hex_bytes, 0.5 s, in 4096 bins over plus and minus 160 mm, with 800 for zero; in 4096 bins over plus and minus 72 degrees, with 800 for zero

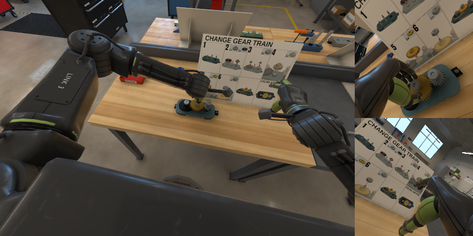R 353 386 318, 14 86 49, 24 -51 83, 96, tips 15 -12 123, 23 106 124, 6 106 125, -10 40 66, -21 39 60. L 98 489 398, 0 100 0, -20 0 -98, 34, tips 15 -22 124, 21 -71 126, 4 -71 125, -12 -71 122, -28 -73 109. Base. Head 12 58. Camera 564, 0 85 53, 100 0 0

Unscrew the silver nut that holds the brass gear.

8058028028008008000008008008008008008008008008008008008008008008007FA8058027FC7FAD35A62800800800800800800800800800800800800800800800800800800800800
